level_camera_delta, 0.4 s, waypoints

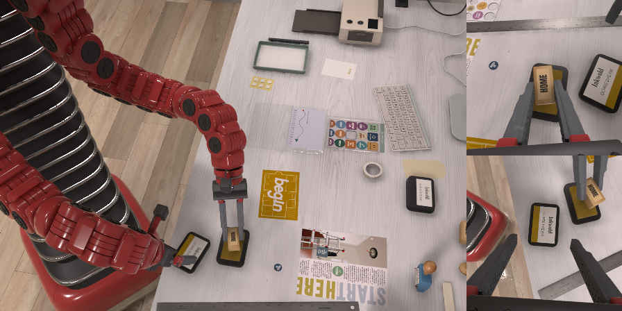R -177 1054 516, 23 88 41, 87 0 -49, 80. L -47 1100 578, 3 77 -64, -100 0 -6, 27. Camera 1150, -3 80 60, 100 4 0

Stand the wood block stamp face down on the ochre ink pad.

R500500500500500500501 L497502498500500500473
